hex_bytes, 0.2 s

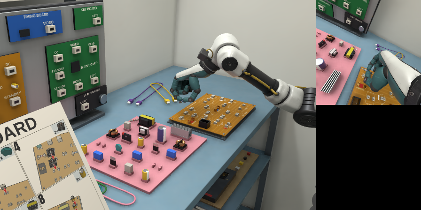R 90 412 978, -14 97 -18, -80 0 60, 0, tips 18 36 106, 19 52 108, 7 44 67, -10 42 60, -22 40 54. Base. Camera 489, 1 40 92, 100 -3 0

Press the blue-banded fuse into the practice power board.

800800800800800800FFF800800800800800800800800800800800800800800800800800800
